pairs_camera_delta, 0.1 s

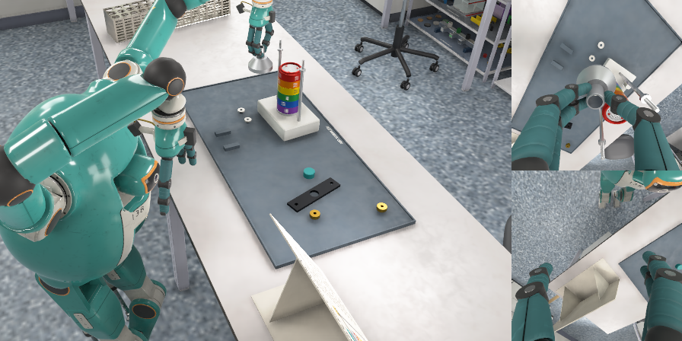R -157 21 1110, -1 76 65, 21 -64 74, 126, tips 0 -75 146, 12 74 147, -12 74 147. L 16 -364 1701, -2 76 65, 55 -54 64, 15, tips 0 17 145, 12 -15 147, -12 -15 146. Base. Camera 1108, 1 -76 -65

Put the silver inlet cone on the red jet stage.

R: position x=+0 y=+0 z=+0 | L: position x=+10 y=-5 z=-12 rotation rx=+0.1 ry=-0.1 rz=+0.0 grip=-15 thumb thumb_x=+0 thumb_y=-14 thumb_z=-6 index index_x=+0 index_y=+11 index_z=-4 middle middle_x=+0 middle_y=+10 middle_z=-4 | base forward=+0 left=+0 turn_left=+0.0
